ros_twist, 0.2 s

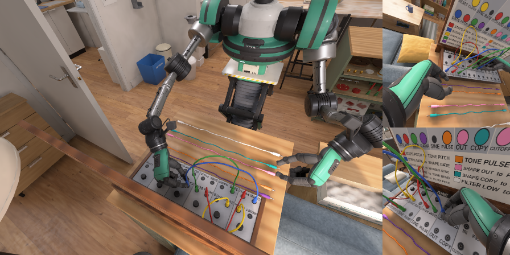R 680 -33 88, -15 64 -76, 98 18 -4, 0, tips 14 35 124, 17 55 126, 7 45 63, -10 43 56, -22 42 51. L 550 226 162, -3 -82 -57, -92 -20 34, 7, tips 15 -31 124, 15 -63 126, 6 -43 74, -10 -40 66, -22 -39 59. Base. Camera 877 145 635, -57 -37 -73, -46 88 -8

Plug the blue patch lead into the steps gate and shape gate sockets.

right_twist: {linear: {x: -0.002, y: -0.003, z: -0.019}, angular: {x: 0.00, y: 0.00, z: 0.00}}
right_gripper: {position: 0.000}
right_thumb: {thumb_x: 0.000, thumb_y: 0.000, thumb_z: 0.000}
right_index: {index_x: 0.000, index_y: 0.000, index_z: 0.000}
right_middle: {middle_x: 0.000, middle_y: 0.000, middle_z: 0.000}
right_ring: {ring_x: 0.000, ring_y: 0.000, ring_z: 0.000}
right_little: {little_x: 0.000, little_y: 0.000, little_z: 0.000}
left_twist: {linear: {x: 0.000, y: 0.000, z: 0.000}, angular: {x: 0.00, y: 0.00, z: 0.00}}
left_gripper: {position: 0.007}
left_thumb: {thumb_x: 0.000, thumb_y: 0.000, thumb_z: 0.000}
left_index: {index_x: 0.000, index_y: 0.000, index_z: 0.000}
left_middle: {middle_x: 0.000, middle_y: 0.000, middle_z: 0.000}
left_ring: {ring_x: 0.000, ring_y: 0.000, ring_z: 0.000}
left_little: {little_x: 0.000, little_y: 0.000, little_z: 0.000}
cmd_vel: {linear: {x: 0.000, y: 0.000}, angular: {z: 0.00}}
